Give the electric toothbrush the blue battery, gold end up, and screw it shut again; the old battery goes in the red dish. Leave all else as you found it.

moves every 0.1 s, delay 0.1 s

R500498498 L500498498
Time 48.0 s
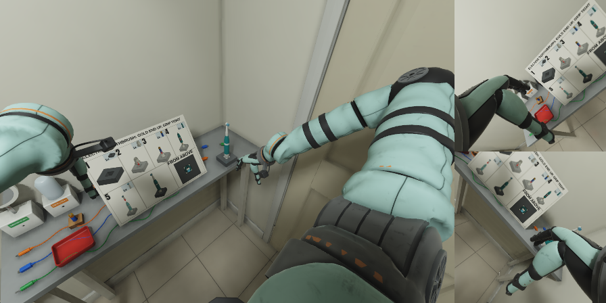C540 R523626367500600500429500571081t513490603i518589604m503589605e589532327 L424580319500600500571500429081t513510603i518411604m503411605e398555243

hold
R501498498 Li501500500
L500499498m501500500
Li502500500m502500500
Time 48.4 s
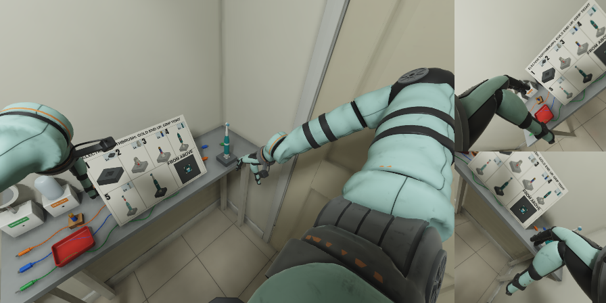C540 R523626367500600500429500571081t513490603i518589604m503589605e589532327 L424580319500600500571500429081t513510603i519411604m504411605e398554243

hold
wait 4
R499498497499500501500
R495500492496499505500
R488503483491499511500
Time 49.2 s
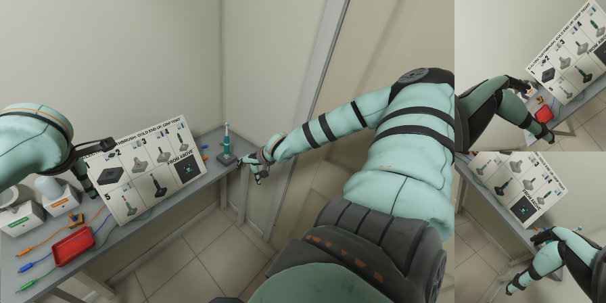C540 R523626366499600498429500571081t513490603i518589604m503589605e590534327 L424580319500600500571500429081t513510603i520411604m505411605e398554243

R477503475487499520500
R464499470484498530500
R453490471484500539500
R445479478486504547500e512562494
